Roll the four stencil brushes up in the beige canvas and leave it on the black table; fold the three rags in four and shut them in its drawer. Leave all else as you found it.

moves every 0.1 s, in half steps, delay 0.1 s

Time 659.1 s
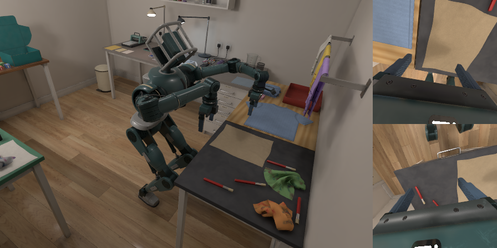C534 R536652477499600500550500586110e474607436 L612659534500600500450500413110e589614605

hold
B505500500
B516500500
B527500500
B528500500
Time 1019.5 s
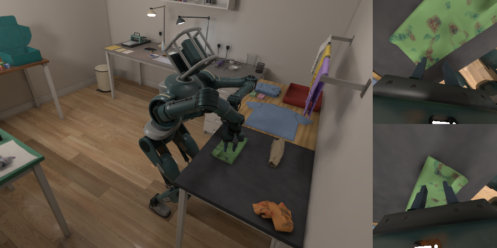C534 R576695482500600506403501476040e529596438 L579694521503600492403501476040e618637589

R525500510502466501500 L486500485498466499500
R522502514502466501500 L486500485497466500500
R524502515502466501500 L484502484497466500500
R526502516500466500500 L484502484500466500500
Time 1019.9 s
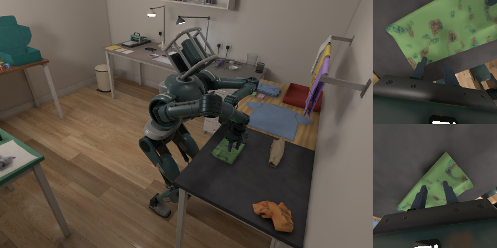C534 R580695484497600507411501455040e534601438 L576694518505599491411501455040e618637583

R524502518500466500500 L487504483500466500500
R524504518500466500500 L486504482497466500500
R526504519502466501500 L486504482497466500500
R525506523500466503500 L486506482498466499500e497500463
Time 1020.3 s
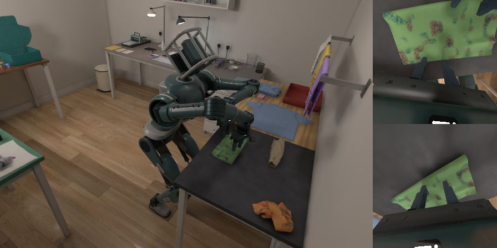C534 R586696488495600506426501433040e539605440 L573695514507599492425500433040e618638575

R524506522500468500500 L486506482498468499500e496498465
R522506521500470500500 L487506483498470499500e496500468
R520506520500472500500 L489506485498472499500
R517506514500478500500 L492506487497478500500
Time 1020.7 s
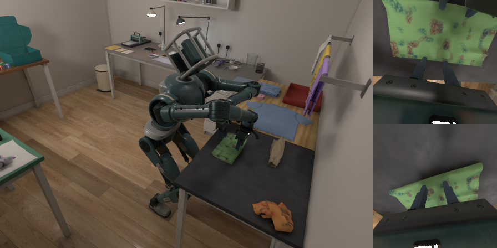C534 R591697493493600505443500418040e544610444 L570696510510599494443501418040e617638568

R512504511500484500500 L494504491499486502500
R505502506 L498502496500492500500
hold
hold
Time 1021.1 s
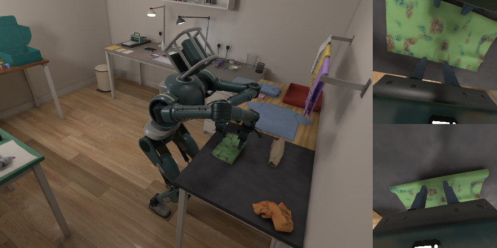C534 R592698494492600504449500414040e546611446 L569697509511599494449500414040e616639566

R500504500 L500502497
R500508497 L499506494
R500510497 L500510493
R498512499 L503512492
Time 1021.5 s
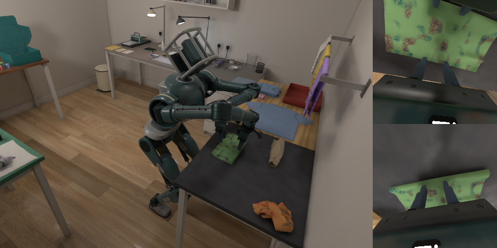C534 R592699494493600504449500414040e546612446 L569699508511599494449500414040e616640565

R498514499 L502514494
R498514499 L500514497
R500512500 L500512497
R500510500 L501512498
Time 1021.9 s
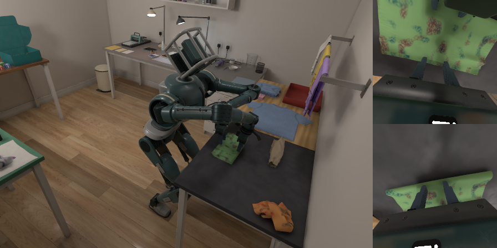C534 R592702494492600505449500414040e546613446 L570701507511599494449500414040e616642564

R500508500 L500510500
R500506500 L500506500
hold
hold
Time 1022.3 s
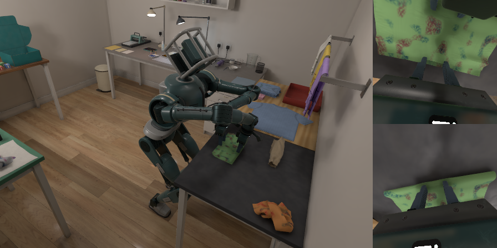C534 R592703494493600505449500414040e547614446 L570703507511599494449500414040e616642564

hold
R500502500 L500502500
R500506500 L500504500
R500508500 L502506501
R500508500 L502506501499500502500
R500508500500500500494 L500506500499500502494
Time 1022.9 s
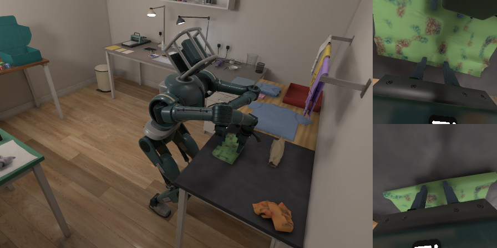C534 R592704494493600505449500414040e547614446 L570704507511599494449500414040e616643565

R498508499 L500506500
hold
hold
R497508500502500501494 L500506500500500500494
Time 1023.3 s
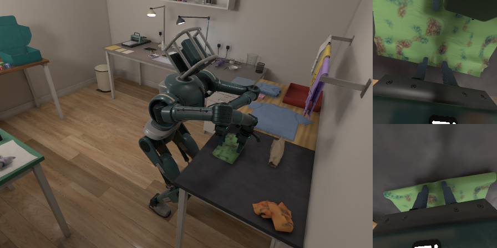C534 R592705494493600504449500414034e547614446 L570704507510599493449499414034e616643565

hold
hold
R500508500
R500508500499500502494 L500506500502500501494
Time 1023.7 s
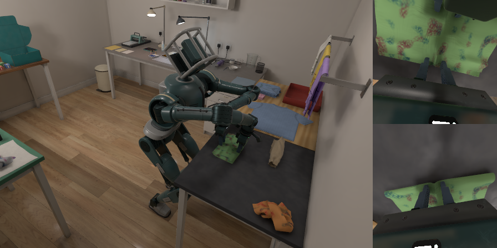C534 R592704494493600505449500414028e547615446 L570704507511599493449500414028e616643565

hold
R497506500502500501497 L500506500500500500497
R497506500502500501490
R498508499500500500496 L500506500500500500496
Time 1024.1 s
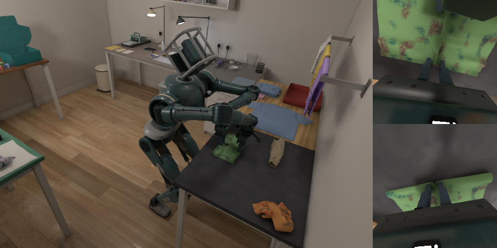C534 R592704494493600505449500414013e547615446 L570704507511599493449500414017e616643565

hold
L500506500502500501497
hold
R500506500500500503495 L500506500500500500496
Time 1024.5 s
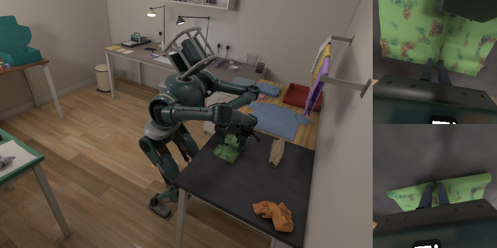C534 R592704494493600504449500414015e547614446 L570704507510599494449500414011e616643564

hold
R498508499
R498508499500500500497
R498508499500500500494 L500506500502500501494
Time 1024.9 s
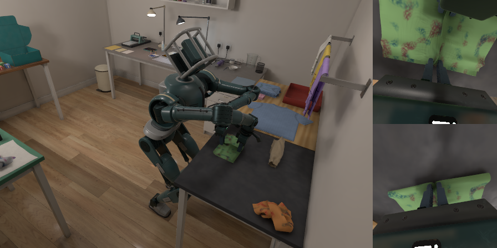C534 R592705494493600504449500414005e547615446 L570704507511599494449500414007e616643564

L500508500500500503494
L499506502
L499506502500500500500
hold
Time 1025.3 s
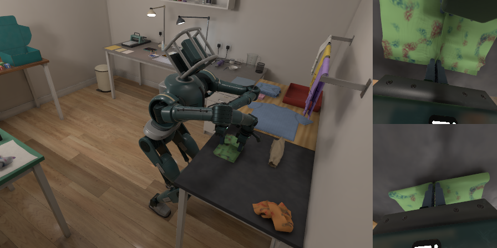C534 R592705494493600504449500414004e547614446 L570704507510599493449500414003e616643565

R498506499502500501490
hold
hold
R500508500
L499508502
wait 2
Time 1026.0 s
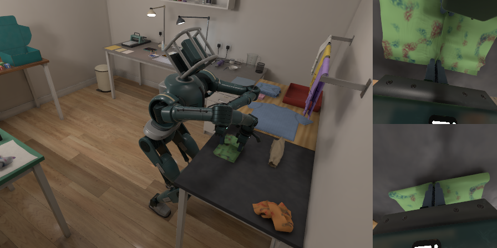C534 R592704494493600505449501414004e547615446 L570704507511599493449500414003e616643565

L499506502
hold
hold
L499508502
R498506499
hold
L499506502
R499508502
hold
hold
L500508500
R498506499
hold
R500508500 L499506502
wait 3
L500508500
hold
hold
L499506502
hold
hold
R498506499 L500508500
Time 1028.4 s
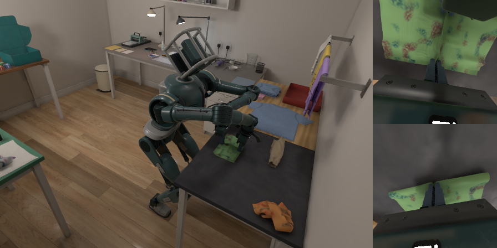C534 R592704494493600505449501414004e547615446 L570704507511599493449500414003e616643565

hold
hold
R500508500 L499506502
hold
hold
hold
L500508500
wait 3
L499506502
hold
hold
L500508500
hold
hold
L499506502
hold
hold
R498496499 L499496502
R497482500 L499484502
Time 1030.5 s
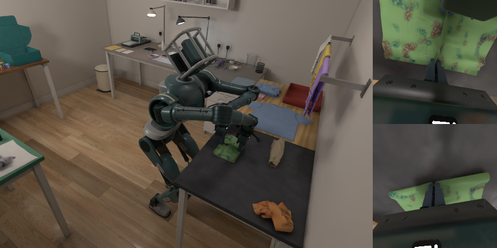C534 R592704494492600505449501414004e547615446 L570703507510599494449500414003e616643565

R499468502497500500500 L500468500500498500500
R500458500 L500458500
R501456498 L501456498
R500456497 L501458496
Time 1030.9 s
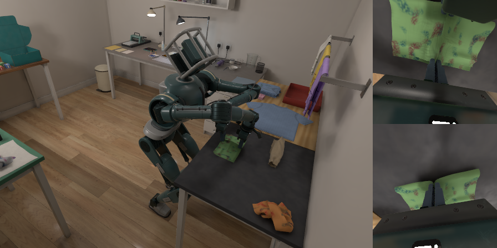C534 R592696494492600504449499414004e545610445 L570695507510599493450499414003e616639565

R499456494 L500458493
R499456492 L499458492
R498458489 L500458490
R498460489 L500460490
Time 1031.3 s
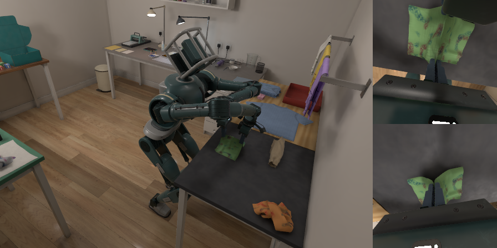C534 R591685492492600504449499414004e542606444 L570684505510599494450499414003e616634563

R498460489 L499460487
R498460486 L497460483
R496462485500498500500 L496464482
R494468484 L496470485
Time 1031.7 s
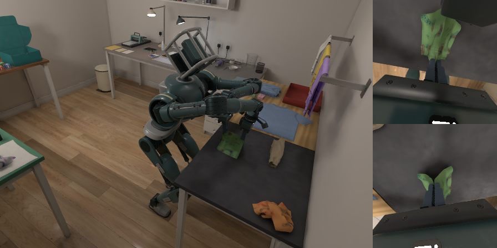C534 R591677489492600504450499413004e538602442 L569676502510599494450499414003e614629560

R495478486 L497478488
R497484490 L497484490
R499492494
L500498497
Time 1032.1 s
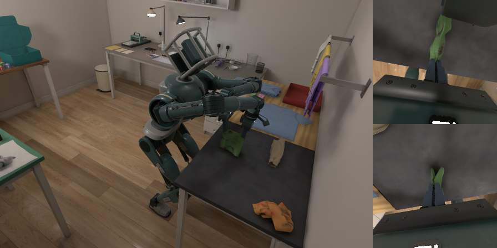C534 R590674487492600504450499413004e536601441 L569673500510599494450499414003e614627558

hold
hold
hold
hold
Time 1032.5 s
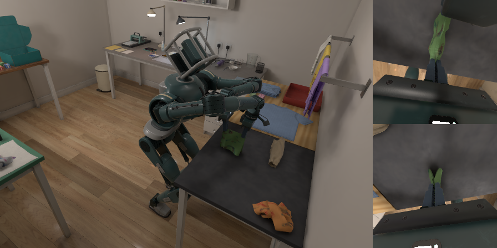C534 R590674487492600504450499413004e536601441 L569673500510599494450499414003e614627558

hold
hold
hold
hold
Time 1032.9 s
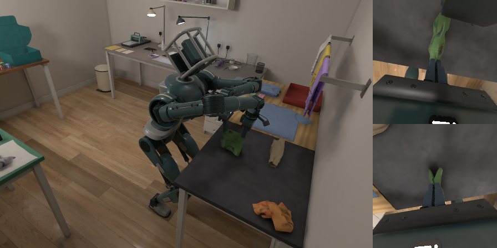C534 R590674487492600504450499413004e536601441 L569673500510599493450499414003e614627558

hold
hold
hold
hold
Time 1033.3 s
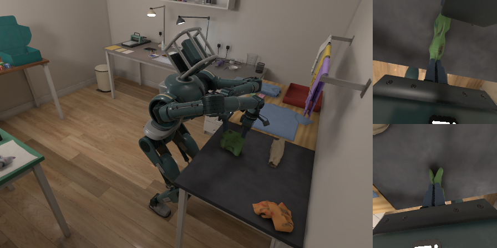C534 R590674487492600504450499413004e536601441 L569673500510599494450499414003e614627558

hold
hold
hold
hold
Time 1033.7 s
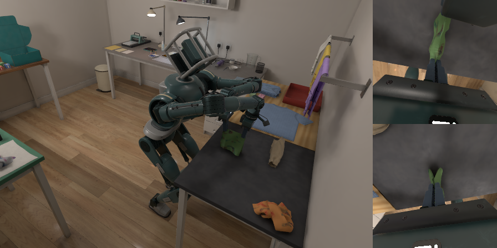C534 R590674487492600504450499413004e536601441 L569673500510599494450499414003e614627558

hold
hold
hold
hold
R502500501496500502500 L500500503496500502500
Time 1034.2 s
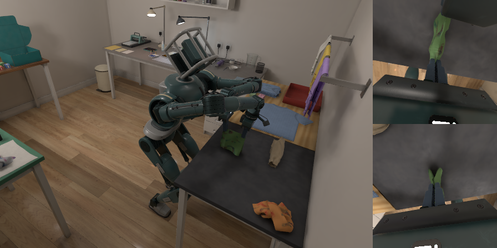C534 R590674487492600504450499413004e536601441 L569673500510599494450499414003e614627558

R502500504491500506500 L502500504492502504500
R504500508487500508500 L503500507487502508500
R506500509484500508500 L506502509483502510500
R508500513483500510500 L508502513483504510500
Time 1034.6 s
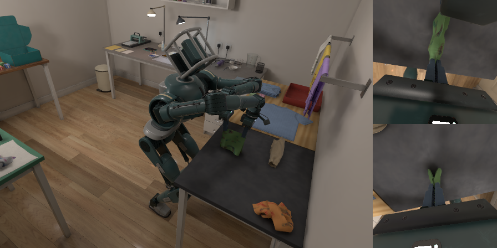C534 R591674488487599495450489414004e540600447 L569673501505599484449489415003e616630565

R510502517483498510500 L510502517484504508500
R512510521487498508500 L512506521487502508500e508514560
R514516525492500504500 L514514525493500507500
R516518526495500504500 L514518525495500504500
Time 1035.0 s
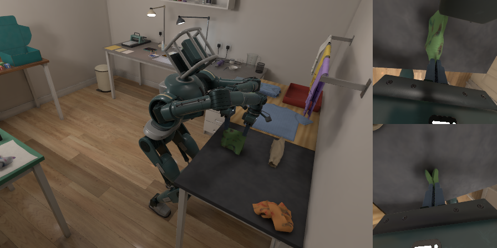C534 R594676493482597485452478415004e546602457 L572675506499597475448478417003e618634578

R517520524 L515522523
R515522523496500502500 L515522523497500500500
R515524523 L514522525498502503500
R515524523 L514524525
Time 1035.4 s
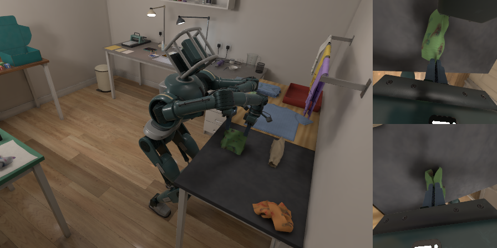C534 R597680498480596483453475416004e551606464 L575680511497596472448475418003e618638588

R515524523 L515524523500500500500
R515524523 L515524521
R515526523 L515524523
R515526521 L515526523
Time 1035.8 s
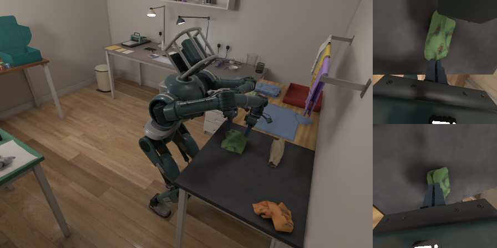C534 R600685502480596483453475416004e554611469 L578684515497596472448475418003e617642596

R515526521 L515526521
R515526521e516536519 L512526521
R514528522e514538518 L514526522
R514528522e513538519 L514528522
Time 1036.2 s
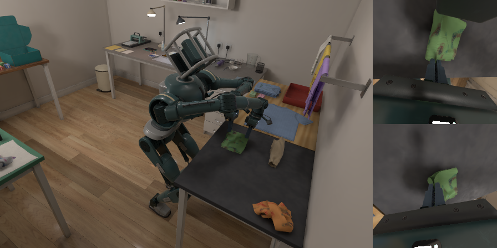C534 R603691507480596483453475416004e557618473 L581690520497596472448475418003e615645604

R515526521e512540518 L515526521
R515528521 L515526521
R513528519501500498500 L513526519
R512526518e508542513 L512526518503500500500
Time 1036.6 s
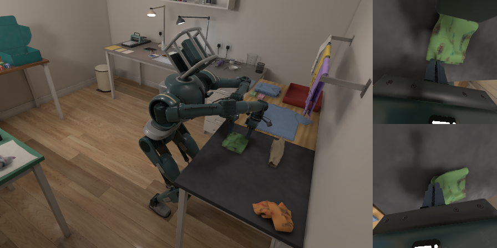C534 R606697512480596483453475416004e559625478 L585696525497596472448475418003e612647611

R510522517e508564503 L511522515
R508518513e506570502 L509518511
R507514507 L506512509
R503508502500500500500e500538500 L504506505e495502506
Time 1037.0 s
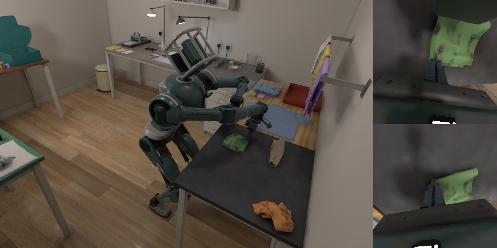C534 R609702515481597483452476415004e560637479 L587701528498596474448476418003e610648615

Le499494504
hold
R501500498500500500500
R500502500502500501510 L500500500500498500507
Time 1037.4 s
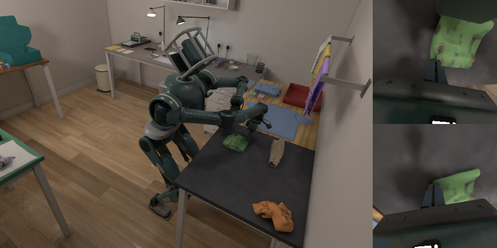C534 R609702515481597484453476415004e560641479 L587701529498596474448476418003e610648615

R502502501503500500506 L500500500501498498500
R504504505504500498512 L500502503502500497512
R504502508e499514504 L503502507502500497500
R506500509504500498514e497524500 L506500509504498498508
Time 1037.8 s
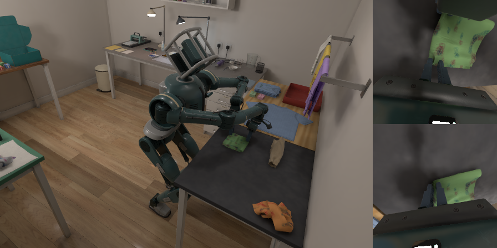C534 R609702516481597486452478415018e560642479 L587702529499597475448478417020e610648615

R506500509505500496500 L507500510505498496500
R506498509508502496500 L506498509506500495500
R506496509508502496500 L505496511508500496500
R506496509508500496500 L505496511508498496500
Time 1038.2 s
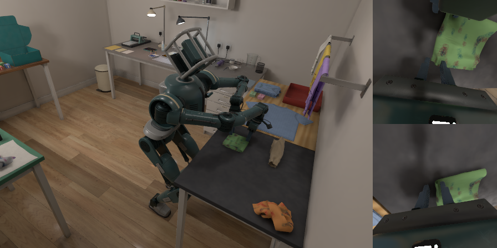C534 R611702518484598491451484414027e560644478 L588701532503598480448484416027e610647614

R506492512508500496500 L507494510508498496500
R506488512508500496500 L507490510508500496500
R506484509506502495500 L505484511508500496500
R504482508506502495500 L504480508509498494500
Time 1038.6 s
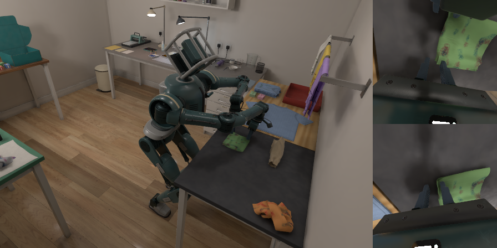C534 R612700521487599496451490414027e560643476 L590699534505599485449490415027e611645613

R504476505509500494500 L504474505509498494500
R503470502509500494500 L502470504508498496500
R498466499508500496500 L500468500508498496500
R497466498507500497500 L498468496508500496500
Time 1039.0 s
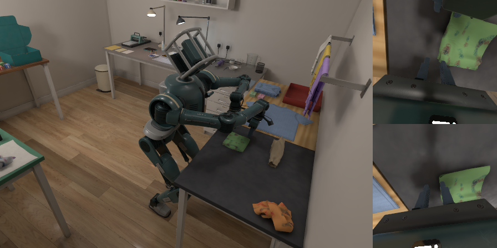C534 R612693521491600503450498414027e560641472 L590692535510599492450498413027e613642609

R498478496504500498500 L498480496
hold
L500500500
hold
